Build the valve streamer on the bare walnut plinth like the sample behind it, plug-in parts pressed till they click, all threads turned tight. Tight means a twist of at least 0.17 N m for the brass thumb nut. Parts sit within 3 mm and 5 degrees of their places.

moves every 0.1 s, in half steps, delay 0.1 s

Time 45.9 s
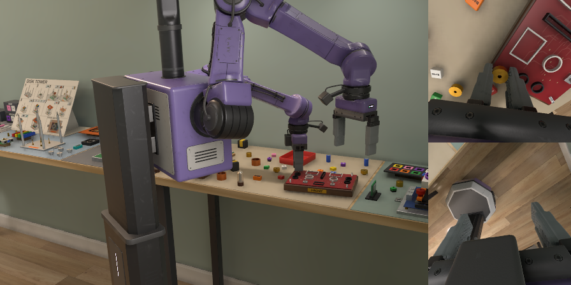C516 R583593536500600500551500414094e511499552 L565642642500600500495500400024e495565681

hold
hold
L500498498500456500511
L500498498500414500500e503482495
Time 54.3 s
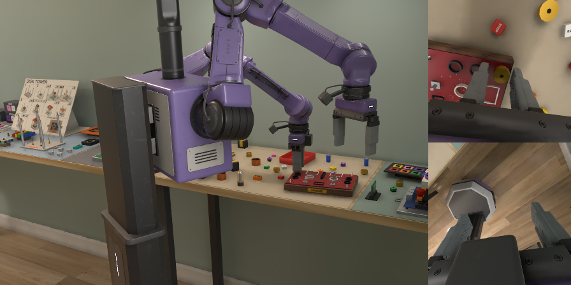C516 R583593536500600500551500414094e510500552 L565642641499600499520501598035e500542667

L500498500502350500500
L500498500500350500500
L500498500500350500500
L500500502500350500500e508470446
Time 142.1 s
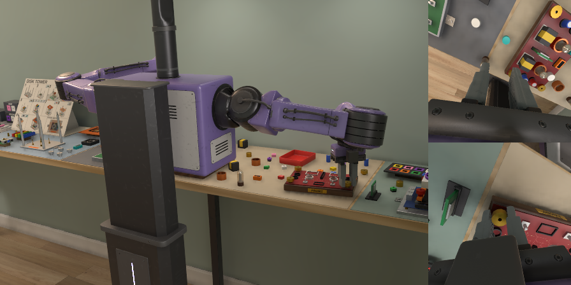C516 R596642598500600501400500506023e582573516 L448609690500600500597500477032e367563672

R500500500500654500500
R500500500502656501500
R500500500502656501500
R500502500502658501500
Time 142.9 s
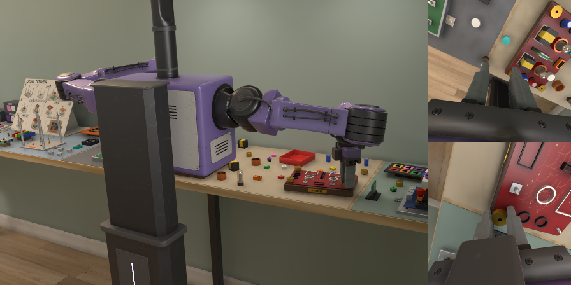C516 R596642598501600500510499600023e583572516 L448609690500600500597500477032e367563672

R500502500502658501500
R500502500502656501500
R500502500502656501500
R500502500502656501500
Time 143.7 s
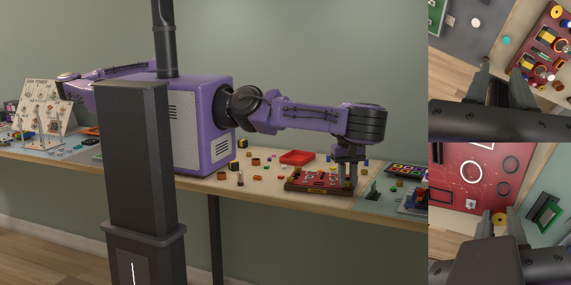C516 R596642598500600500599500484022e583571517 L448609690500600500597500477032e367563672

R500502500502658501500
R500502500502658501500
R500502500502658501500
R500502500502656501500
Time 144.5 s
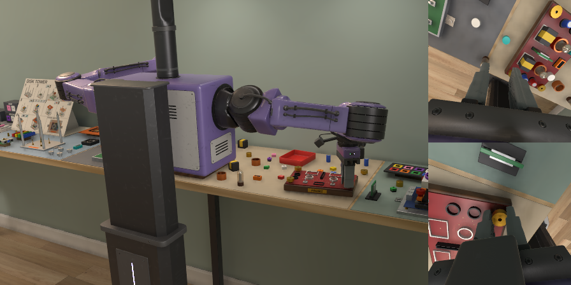C516 R596643598500600500479500402022e583571517 L448609690500600500597500477032e367563672

R500502500503614500500
hold
hold
hold
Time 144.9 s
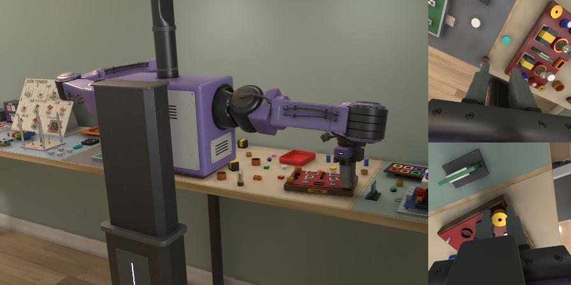C516 R596643598500600500429500430022e583571517 L448609690500600500597500477032e367563672

hold
hold
R500502500500456500513
R500502500500410500500
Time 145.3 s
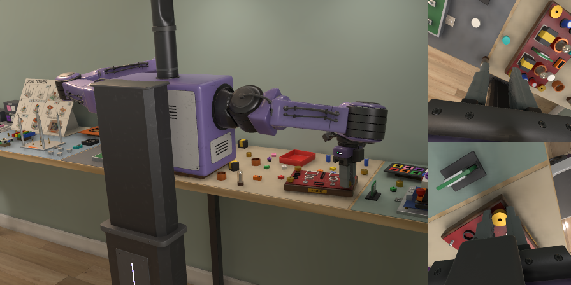C516 R596643598500600500427500431022e583571517 L448609690500600500597500477032e367563672

R500500500500370500500
R499498502501354498500
R499498502501348498500
R500500500500346500500
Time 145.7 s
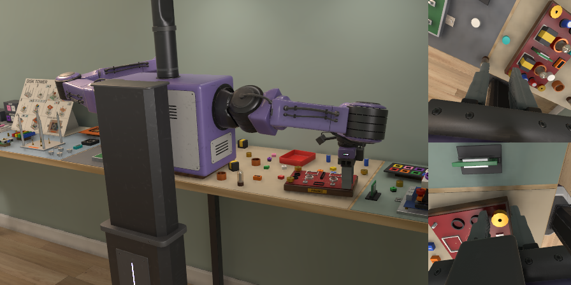C516 R596643598500600500480500402035e583571517 L448609690500600500597500477032e367563672

R500500500498346499500
R500500500498346499500
R500500500498346499500
R500500500498346499500
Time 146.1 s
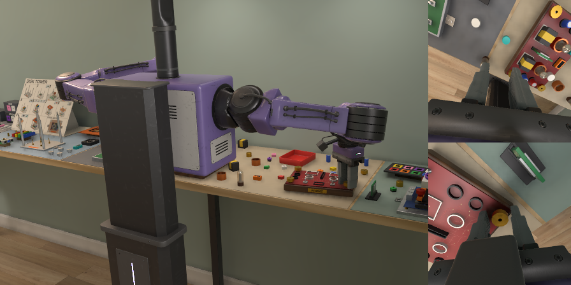C516 R596643598500600501556500417035e583571517 L448609690500600500597500477032e367563672

R500500500498346499500e496508499
R500498500500346500500
R500498500500344500500
R500498500500344500500
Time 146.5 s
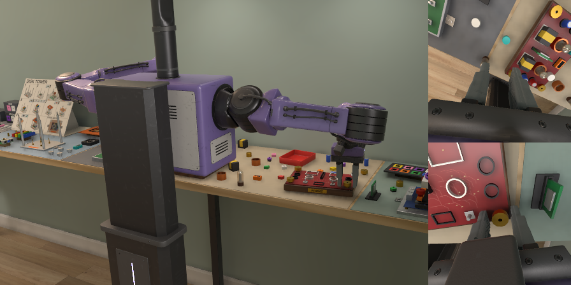C516 R596643598500600501598500483035e583572516 L448609690500600500597500477032e367564672

R500500500498344499500
R500500500498346499500
R500500500498346499500
R500500500498346499500
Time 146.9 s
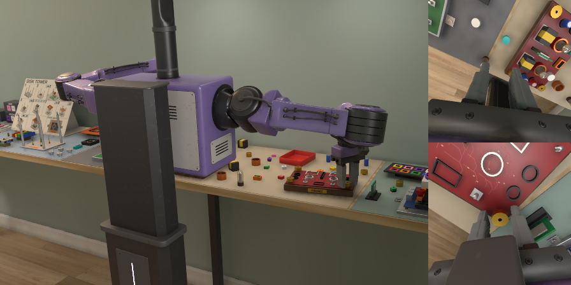C516 R596643598500600500581500559035e583572517 L448608690500600500597500477032e367564672

R500500500498346499500
R500500500500346500500
R500500500500346500500
R500500500500346500500
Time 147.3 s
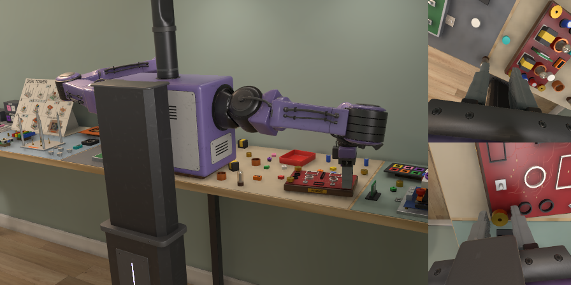C516 R596643598500600500514500599035e583572517 L448609690500600500597500477032e367564672

R500500500500346500500
R500498500498346499500
R500498500500346500500
R500498500500344500500
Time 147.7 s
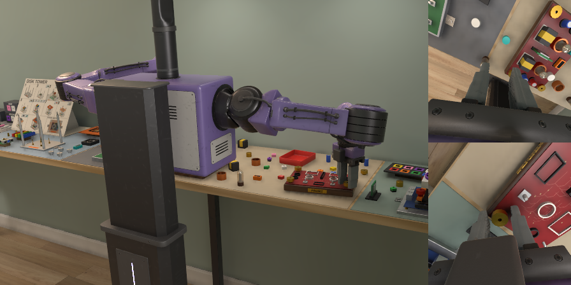C516 R596643598500600500439500579035e583572517 L448609690500600500597500477032e367564672

R500500500500344500500e495512496
R500500500501352498500
R500500500501390498500
R500500500500434500500
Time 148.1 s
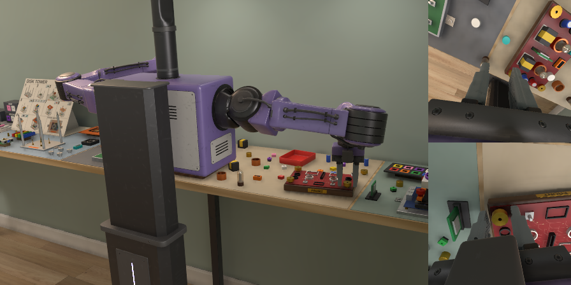C516 R596642598500600501401500512035e582574516 L448609690500600500597500477032e367564672

hold
hold
hold
hold
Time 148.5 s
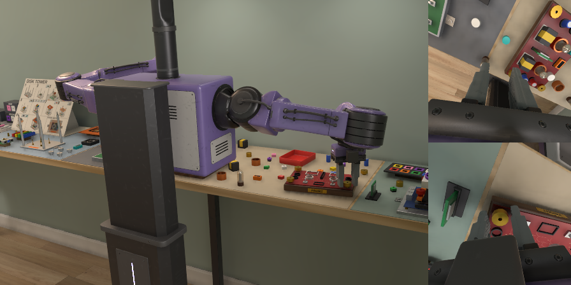C516 R596642598500600500400500492035e582574516 L448609690500600500597500477032e367564672

R498500499500544500465
R498500499500588500500
R498500499500628500500
R500500500500646500500
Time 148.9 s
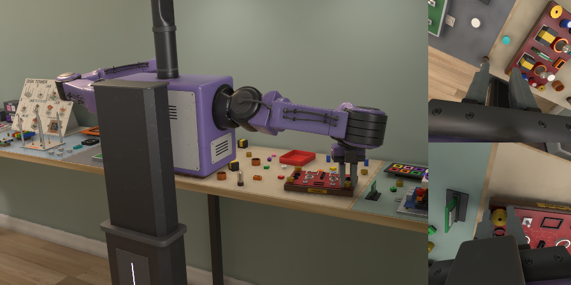C516 R596642598500600500403500524022e582573516 L448609690500600500597500477032e367564672

R500500500500652500500
R500500500502654501500
R500500500502654501500
R500500500502654501500
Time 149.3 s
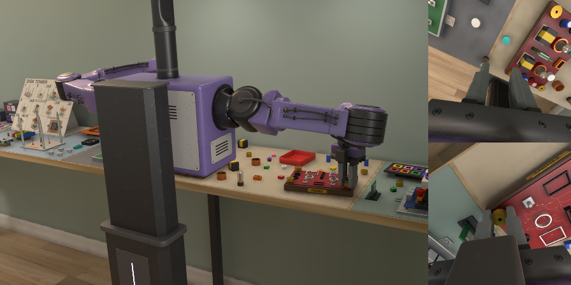C516 R596642598500600500449500586022e583573516 L448609690500600500597500477032e367564672

R500500500502656501500
R500500500502656501500
R500500500502656501500
R500500500502654501500
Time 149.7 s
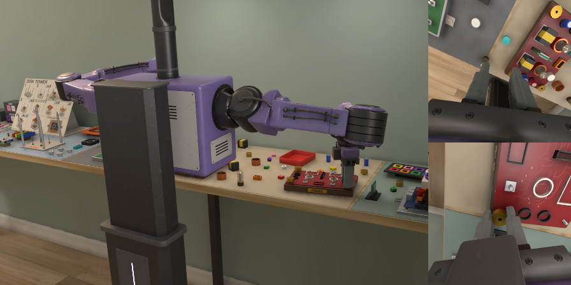C516 R596642598500600500526500596022e583572516 L448609690500600500597500477032e367564672

R500500500502654501500
R500500500502654501500
R500500500500654500500
R500500500500654500500
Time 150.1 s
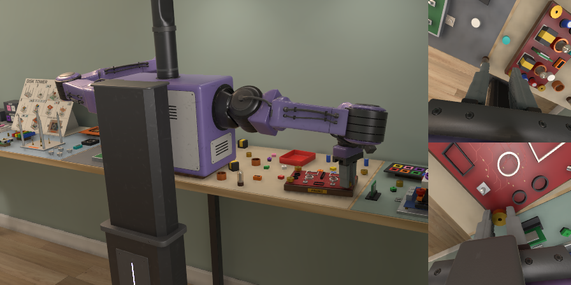C516 R596643598500600500587500548022e583572517 L448609690500600500597500477032e367564672

R500500500500654500500
R500500500502656501500
R500500500502656501500
R500500500503656500500
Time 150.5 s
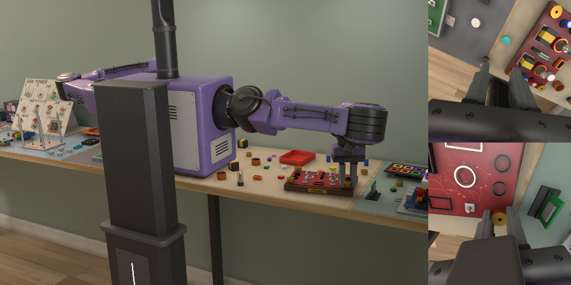C516 R596643598500600500596500471022e583571517 L448609690500600500597500477032e367564672

R500500500502654501500
R500500500502654501500
R500502500502654501500
R500502500502654501500
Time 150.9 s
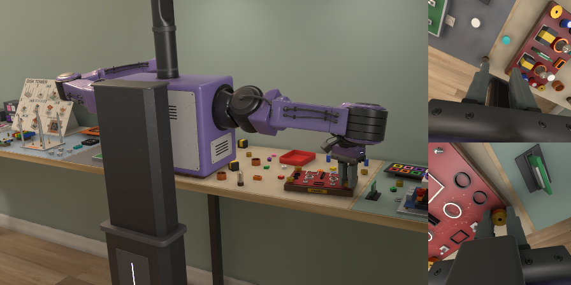C516 R596643598500600500554500416022e583571517 L448609690500600500597500477032e367564672

R500502500502654501500
R500502500502654501500
R500502500502656501500
R500502500502648501500
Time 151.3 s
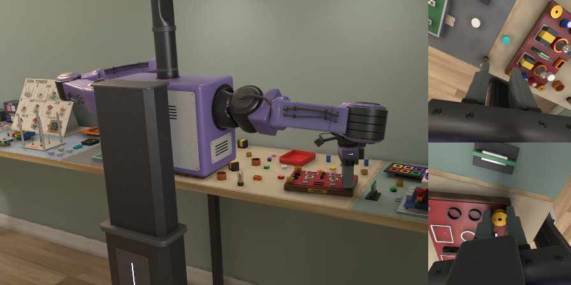C516 R596643598500600500468500405022e583571517 L448609690500600500597500477032e367564672

R500502500503610500500
R500502500503566500500
hold
hold
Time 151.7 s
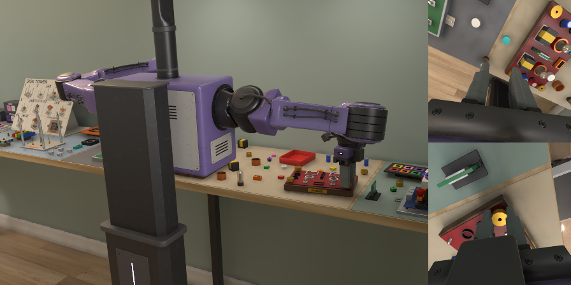C516 R596643598500600500428500430022e583571517 L448609690500600500597500477032e367564672

R500502500500504500500
hold
hold
hold
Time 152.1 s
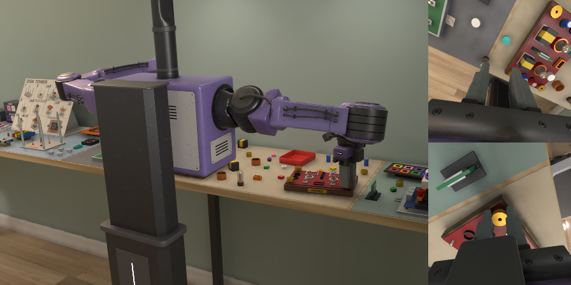C516 R596643598500600500427500432022e583571517 L448609690500600500597500477032e367564672

R500500500500454500513
R500500500500408500500
R500500500500366500500
R500500500500350500500
R498500499500344500500
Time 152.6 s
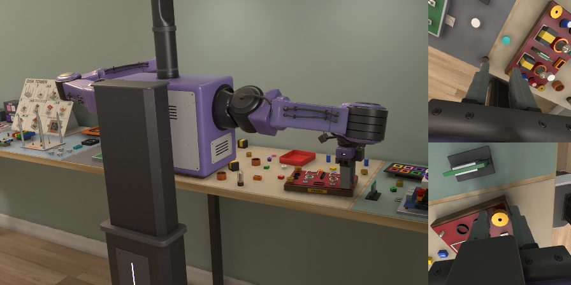C516 R596643598500600500462500407035e583571517 L448609690500600500597500477032e367564672

R498500499500344500500
R500500500500344500500
R500500500500344500500
R500500500500342500500
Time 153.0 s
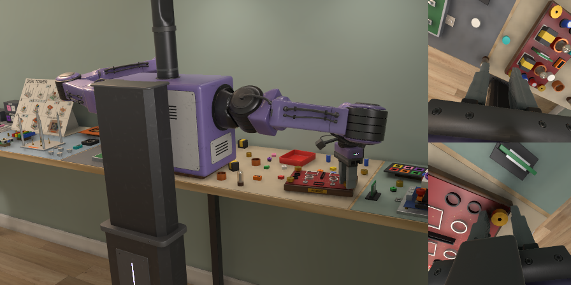C516 R596643598500600501541501409035e583571517 L448609690500600500597500477032e367564672

R500498500498342499500
R500498500498342499500
R500498500498342499500
R500500500500342500500
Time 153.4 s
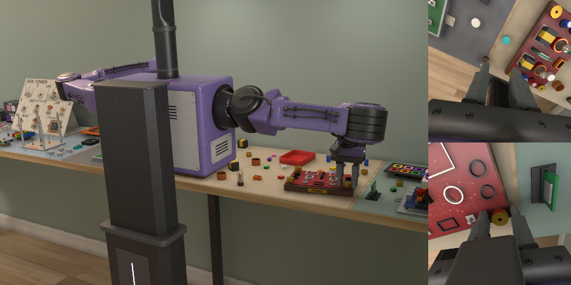C516 R596643598500600500594500467035e583571517 L448609690500600500597500477032e367564672

R500500500500344500500
R500500500500344500500
R500500500500344500500
R500500500498342499500
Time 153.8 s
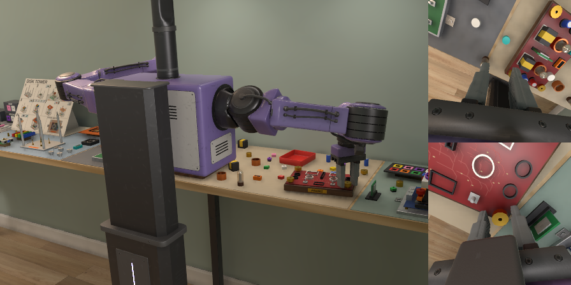C516 R596643598500600500589500546035e583571517 L448609690500600500597500477032e367564672

R500500500498342499500
R500500500498342499500
R500500500500342500500
R500498500500342500500
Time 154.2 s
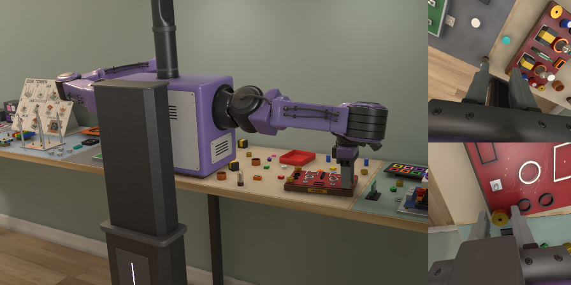C516 R596643598500600499527500596035e583571517 L448609690500600500597500477032e367564672

R500498500500344500500
R500498500500344500500
R500500500500344500500e496510499
R500500500500342500500
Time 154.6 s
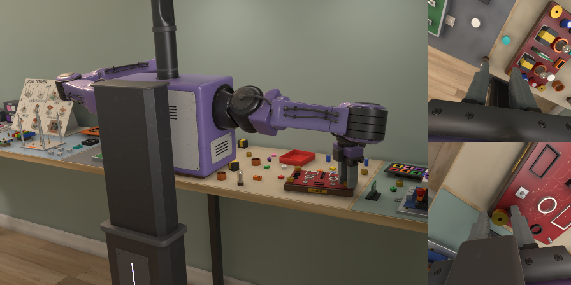C516 R596642598501600500449500586035e583571517 L448609690500600500597500477032e367564672

R500500500500342500500
R500500500498342499500
R500500500498350499500
R498500499498388499500
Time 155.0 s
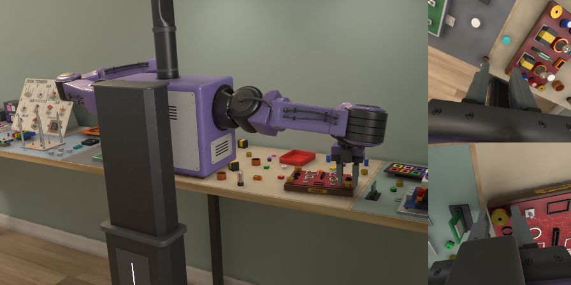C516 R596642598501600500402501522035e583572516 L448609690500600500597500477032e367564672

R500500500500432500500
hold
R500500500
hold
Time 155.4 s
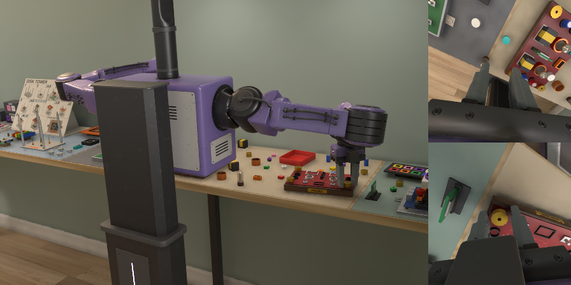C516 R596642598501600500402501483035e583573516 L448609690500600500597500477032e367564672

hold
R500500500500546500465
R500500500500592500500
R500500500502632501500
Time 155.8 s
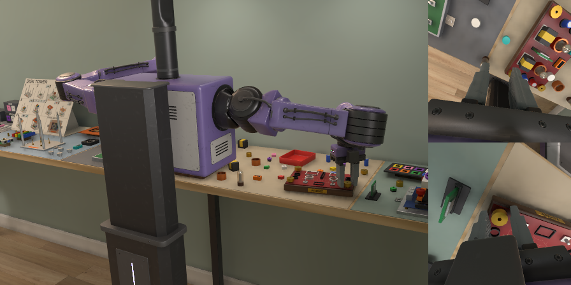C516 R596642598501600500400501498023e583573516 L448609690500600500597500477032e367564672

R500500500502648501500
R500500500502654501500
R500500500502656501500
R500500500502658501500
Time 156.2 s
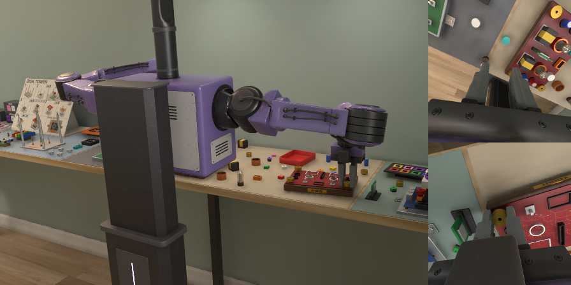C516 R596643598501600500427500568022e583572517 L448609690500600500597500477032e367564672

R500500500502658501500
R500500500502658501500
R500500500503658500500
R500500500503658500500
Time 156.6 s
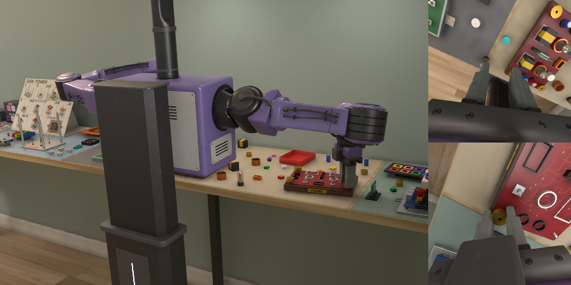C516 R596643598500600500500500600022e583572517 L448609690500600500597500477032e367564672

R500500500503658500500
R500500500503656500500
R499500502503656500500
R499500502503656500500
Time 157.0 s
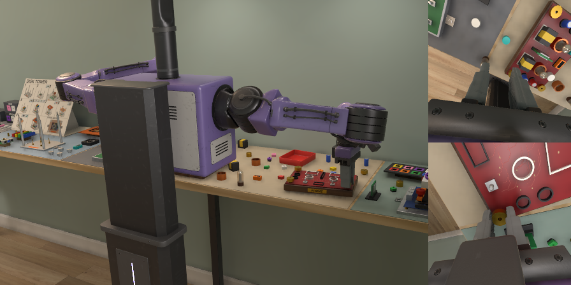C516 R596643598500600500572500569022e583571517 L448609690500600500597500477032e367564672

R499500502503658500500
R500500500503658500500
R500500500503658500500
R500500500503658500500
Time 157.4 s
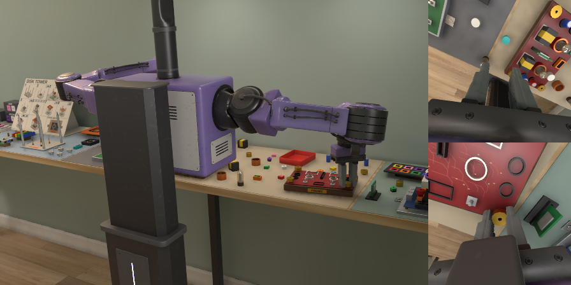C516 R596643598500600500600500495022e583571517 L448609690500600500597500477032e367564672

R500500500503658500500
R500500500503658500500
R500500500502658501500
R500500500502656501500
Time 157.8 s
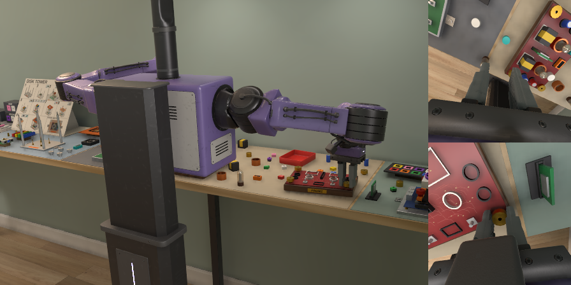C516 R596643598501600500564500423022e583571517 L448609690500600500597500477032e367564672

R500500500502656501500
R500500500502656501500
R500500500503658500500
R500500500503658500500
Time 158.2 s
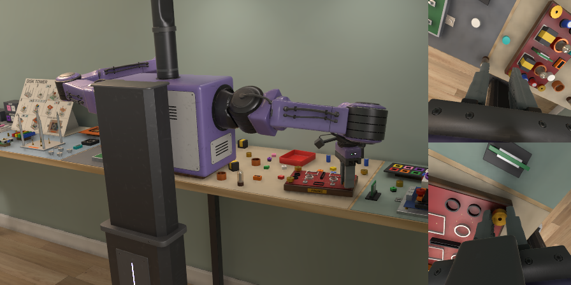C516 R596643598500600500489500401022e583571517 L448609690500600500597500477032e367564672

R500500500503650500500
R500500500503612500500
R500500500503568500500
hold
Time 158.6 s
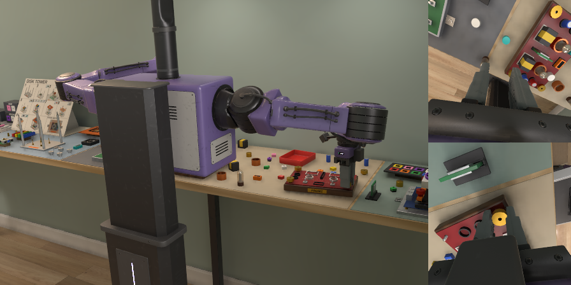C516 R596643598500600500431500428022e583571517 L448609690500600500597500477032e367564672

hold
hold
hold
R500500500500456500513
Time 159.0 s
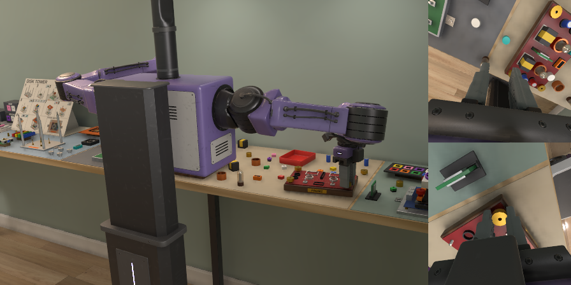C516 R596643598500600500427500431022e583571517 L448609690500600500597500477032e367564672

R500500500500412500500
R500500500498372499500
R500500500498354499500
R500500500498348499500
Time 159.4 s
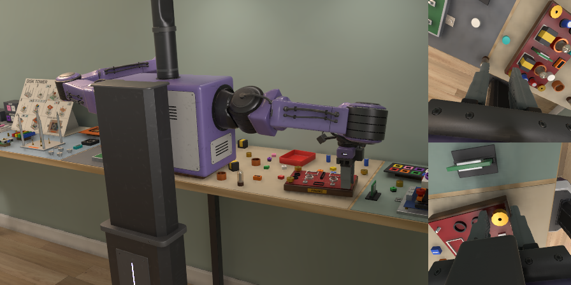C516 R596643598500600500471500404035e583571517 L448609690500600500597500477032e367564672

R500500500500346500500
R500498500500346500500
R500498500500346500500
R500498500498346499500
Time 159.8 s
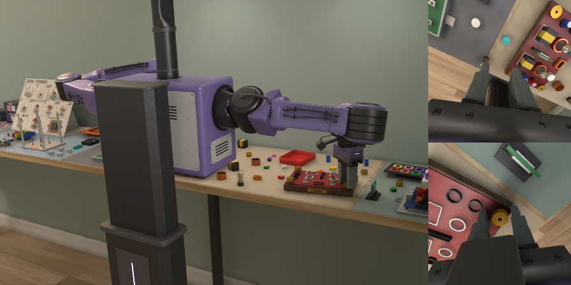C516 R596643598500600500548500412035e583571517 L448609690500600500597500477032e367564672

R500500500498346499500
R500500500498346499500
R500500500498344499500
R500498500497344500500
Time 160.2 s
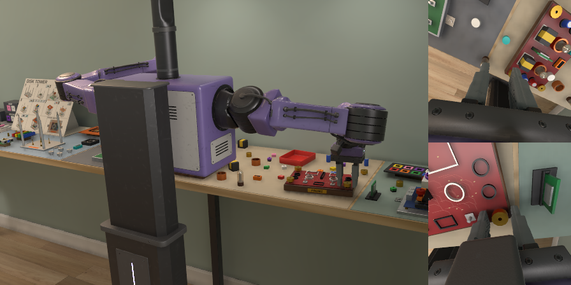C516 R596643598501600500596499473035e583571516 L448609690500600500597500477032e367564672

R500498500497344500500
R500498500497346500500
R500500500500346500500
R500500500500346500500
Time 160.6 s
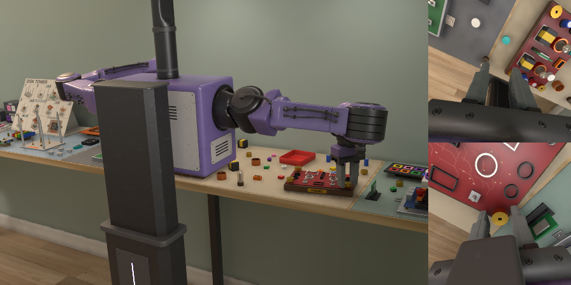C516 R596642598500600500586500551035e583571517 L448609690500600500597500477032e367564672

R500500500500346500500
R500498500498346499500
R500498500498346499500
R500498500498346499500e498508499 Le499500502
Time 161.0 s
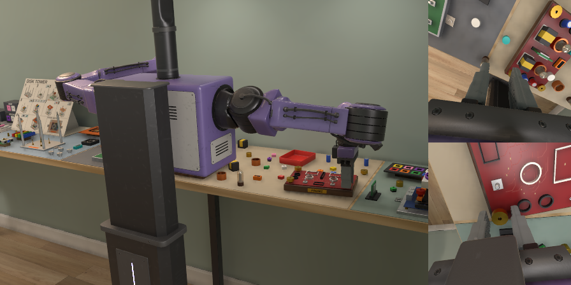C516 R596642598501600500524500597035e583571517 L448609690500600500597500477032e367564672

R500500500498346499500
R500500500500346500500
R500500500500346500500
R500500500497346500500
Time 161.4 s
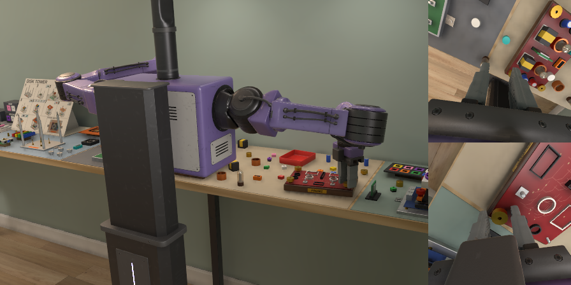C516 R596642598500600500447500585035e583573516 L448609690500600500597500477032e367564672

R500498500498346499500
R500498500498344499500
R500498500500352500500
R500500500500390500500
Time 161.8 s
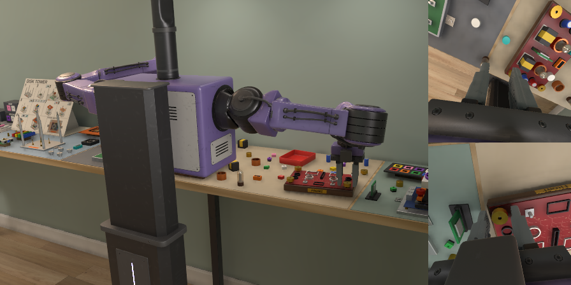C516 R596642598501600500402501521035e583573516 L448609690500600500597500477032e367564672

R500500500500434500500
hold
hold
hold
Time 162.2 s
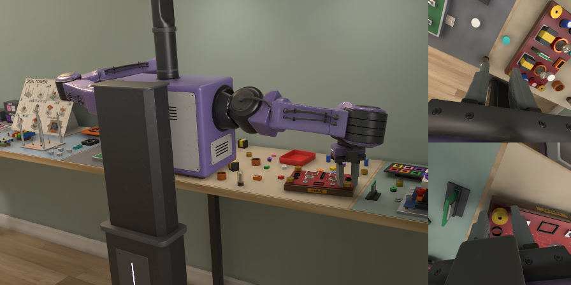C516 R596642598501600501400501493035e583573516 L448609690500600500597500477032e367564672

hold
R500500500500544500465
R500500500500588500500
R500500500500628500500
R500500500502646501500
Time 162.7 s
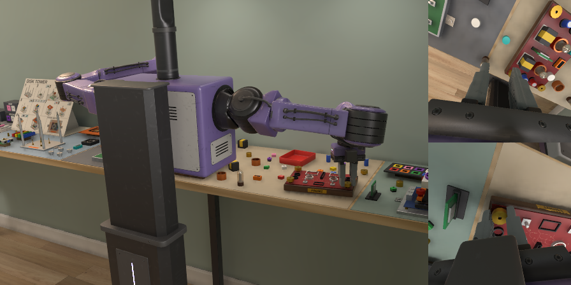C516 R596642598501600500401501516022e583572516 L448609690500600500597500477032e367564672

R500500500502652501500
R500500500502654501500
R500500500502656501500
R500500500502656501500
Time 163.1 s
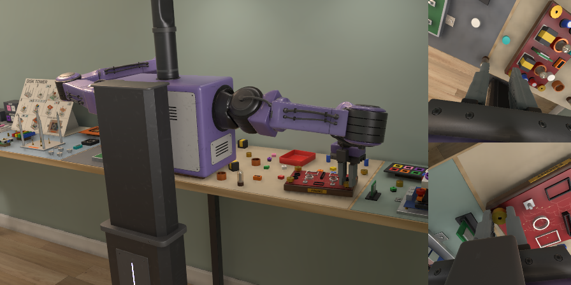C516 R596642598501600500441500581022e583572517 L448609690500600500597500477032e367564672

R500500500502656501500
R500500500502656501500
R499500502503654500500
R499500502503654500500
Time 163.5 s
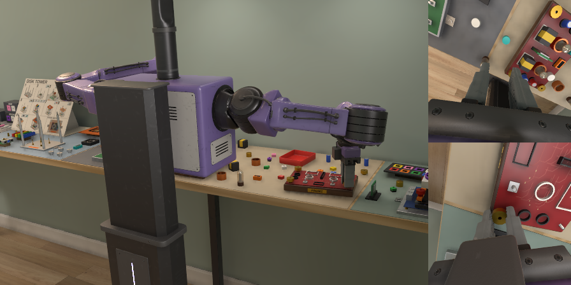C516 R596642598500600500517500599022e583572517 L448609690500600500597500477032e367564672

R499500502503654500500
R499500502503656500500
R499500502503656500500
R499500502503656500500
